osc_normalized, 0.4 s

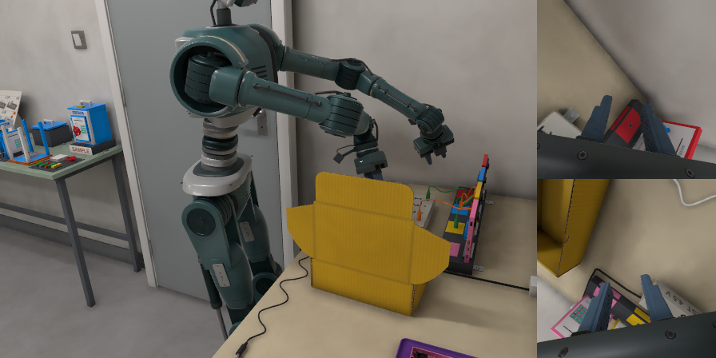R 441 -6 138, 27 -36 -89, -40 80 -45, 37. L 628 271 159, 22 61 -76, 88 22 43, 38. Base. Camera 405 -1186 676, -21 90 -38, 98 21 -6

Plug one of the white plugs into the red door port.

[-0.115, -0.186, -0.005, -0.181, 0.454, 0.386, 0.32, 0.055, -0.047, 0.000, 0.171, 0.281, -0.415, 0.32, 0.000, 0.000, 0.000]
